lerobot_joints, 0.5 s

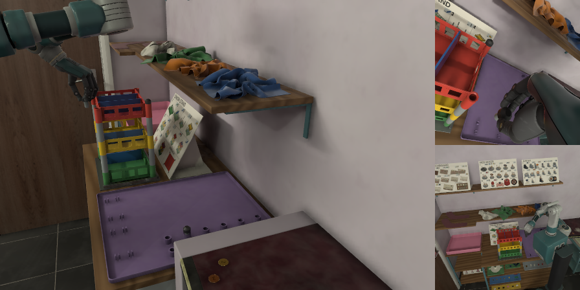R joints 100 18 -104 133 70 -110 150, 381 -16 385, 4 -1 -100, 81 -59 4, 16, tips 14 30 124, 21 61 125, 4 62 125, -12 57 122, -28 58 110. Torso joints 882. Base. Camera -66 -1144 679, 64 67 -38, 73 -69 1
{"j1.pos": 100.1, "j2.pos": 18.2, "j3.pos": -103.9, "j4.pos": 133.4, "j5.pos": 69.6, "j6.pos": -109.8, "j7.pos": 149.7, "grip.pos": 17, "thumb_x.pos": 14.3, "thumb_y.pos": 30.4, "thumb_z.pos": 124.0, "index_x.pos": 21.2, "index_y.pos": 61.3, "index_z.pos": 125.2, "middle_x.pos": 4.1, "middle_y.pos": 62.2, "middle_z.pos": 124.9, "ring_x.pos": -12.5, "ring_y.pos": 56.6, "ring_z.pos": 121.7, "little_x.pos": -28.0, "little_y.pos": 58.4, "little_z.pos": 109.6, "t1.pos": 881.6, "forward.pos": 0.0, "left.pos": 0.0, "turn_left.pos": 0.0}

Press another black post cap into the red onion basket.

{"j1.pos": 106.7, "j2.pos": 12.7, "j3.pos": -110.1, "j4.pos": 121.3, "j5.pos": 71.4, "j6.pos": -98.9, "j7.pos": 143.8, "grip.pos": 2, "thumb_x.pos": 16.7, "thumb_y.pos": 45.8, "thumb_z.pos": 119.8, "index_x.pos": 20.0, "index_y.pos": 51.6, "index_z.pos": 122.4, "middle_x.pos": 3.9, "middle_y.pos": 57.9, "middle_z.pos": 123.1, "ring_x.pos": -12.5, "ring_y.pos": 56.7, "ring_z.pos": 121.7, "little_x.pos": -28.0, "little_y.pos": 58.0, "little_z.pos": 109.5, "t1.pos": 880.5, "forward.pos": 0.0, "left.pos": 0.0, "turn_left.pos": 0.0}
